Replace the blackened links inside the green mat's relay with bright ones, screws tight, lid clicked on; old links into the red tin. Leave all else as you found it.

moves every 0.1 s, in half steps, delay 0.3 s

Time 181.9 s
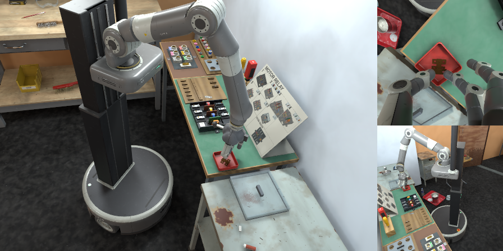C546 R567753453500600499551500586017t500477676i530567678m500518679r470566678e521596462

R500540500
R500528500
R498514499
hold
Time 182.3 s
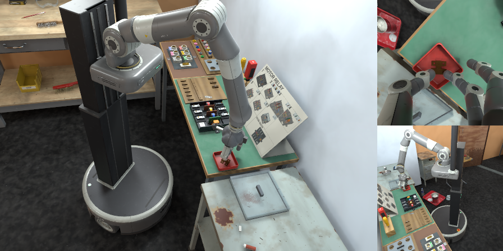C546 R567758453500600500550500586017t500477676i530567678m500518679r470566678e524602460

hold
hold
Rt500493500m500510500
Rt500489500m500513500
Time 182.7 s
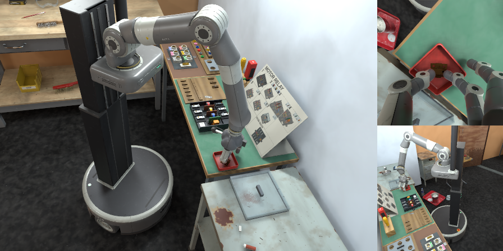C546 R567761453500600500550500586017t500477676i530567678m500518679r470566678e524603460

Rt500486499m500512499
Rt500495500
Rt500502500m500499500
Rt500506500m500496500
Rt500506500
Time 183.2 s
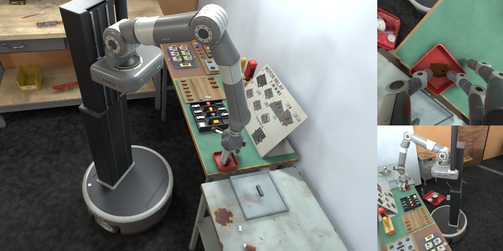C546 R567761453500600500550500586038t500467676i530567678m500528679r470566678e524603460

hold
hold
R501470503t500487493i500555481m500513487r500555481
R500442509t500490487i500558479m500509482r500558479
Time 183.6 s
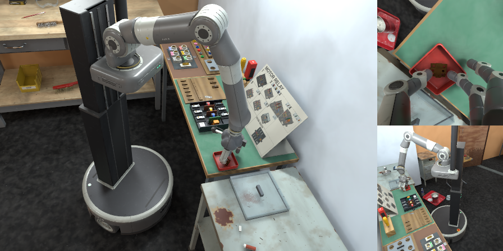C546 R567761453500600500550500586030t500472676i530567678m500525678r470566678e524603460

R495436540500494500500t500492483
R487450577500490500500t500500487m500498492
R486474605500486500500t500502492m500492498
R485492621502484501500m500489499
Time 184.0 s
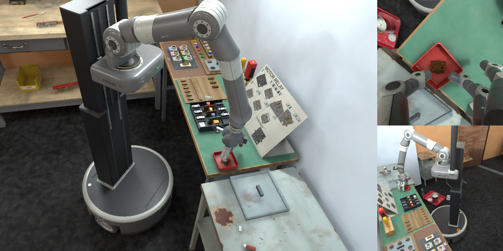C546 R566751457500600500549500587044t500465666i530621660m500532663r470620661e521595463

R483500624502484501500t500502499m500494499
R484500622500484500500t500504502m500495500
R483500624502484501500t500508501
R483500624502484501500t500506500
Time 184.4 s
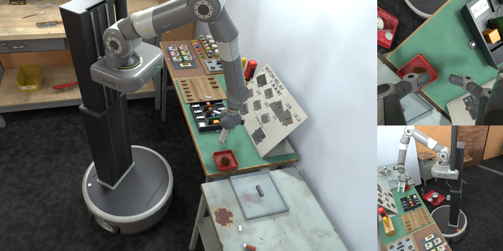C546 R563748482501600501539499592033t500468656i530624657m500524660r470624657e523588479

R482500621503484499500t500504500m500499500
R483500624503484499500t500503500
R481500623500484500500t500500499i500499500m500497499r500499501
R483500624500482500500t500502500i500500499m500499500r500501499
